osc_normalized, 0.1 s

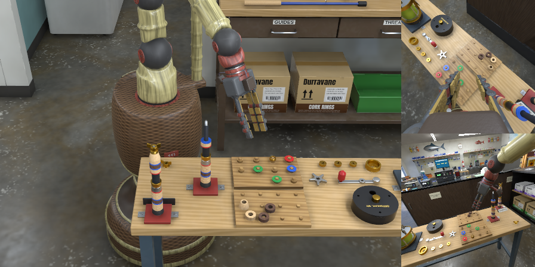R 615 148 210, 40 19 -90, 45 -89 1, 43. Base. Camera 1798 -462 1153, -76 28 -59, 34 94 0

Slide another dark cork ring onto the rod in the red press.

[0.076, 0.044, -0.050, -0.002, 0.001, 0.109, 0.35, 0.000, 0.000, 0.000]
